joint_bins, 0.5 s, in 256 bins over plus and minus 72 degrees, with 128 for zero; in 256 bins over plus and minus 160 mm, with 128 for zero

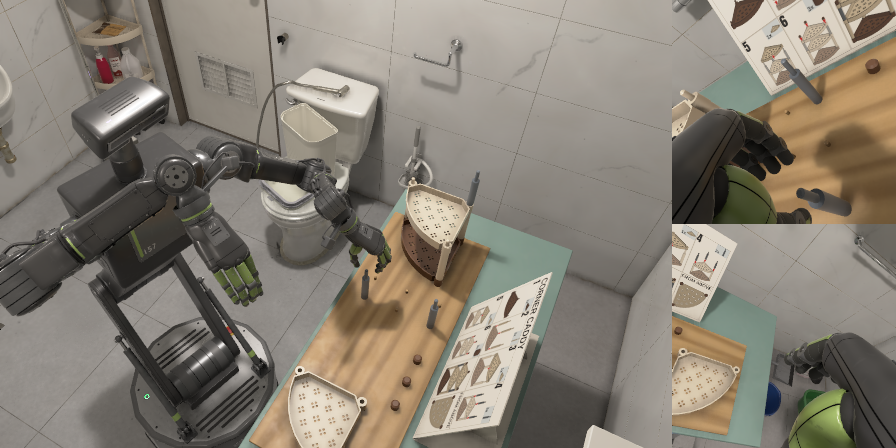R joints 133 20 -85 93 -84 97 -106, 426 -21 492, 0 0 -100, 100 0 0, 96, tips 15 -12 123, 21 106 124, 4 106 125, -13 107 122, -28 104 102. L joints 18 52 -7 127 31 -103 55, 429 367 157, 0 0 -100, -86 -51 0, 41, tips 15 -19 125, 21 -75 125, 4 -75 125, -12 -75 122, -28 -77 109. Torso joints 431. Base. Camera 992 -341 1338, -46 48 -75, 72 70 0

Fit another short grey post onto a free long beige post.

128 128 128 128 128 128 128 255 128 128 128 128 128 128 128 128 128 128 128 128 128 128 128 119 126 126 126 121 137 129 80 128 123 128 128 131 128 128 132 128 128 132 128 128 131 128 128 128 128 128
